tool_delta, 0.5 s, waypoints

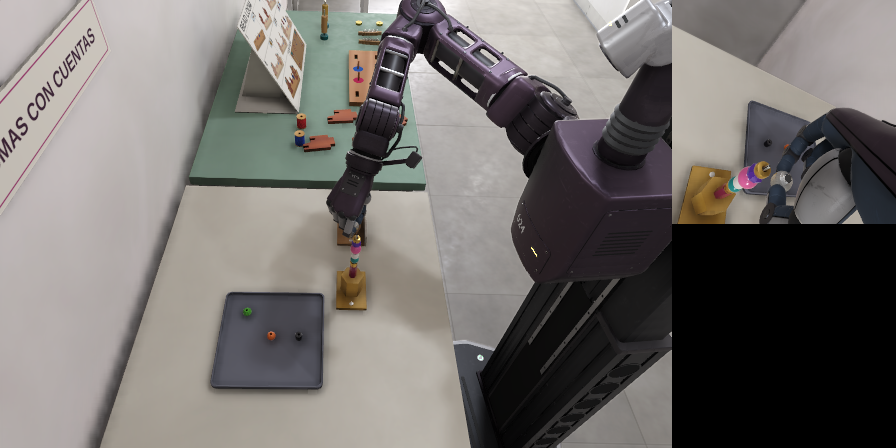R 48 648 569, 2 100 3, -49 4 -87, 5, tips 15 24 91, 17 47 92, 6 38 53, -9 35 47, -18 35 43. Base. Camera 832, 2 74 67, 100 -3 0

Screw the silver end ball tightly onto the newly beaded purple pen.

R510508499500500500495t500502498i501492495m500500501r500500500l501499501 B500500500
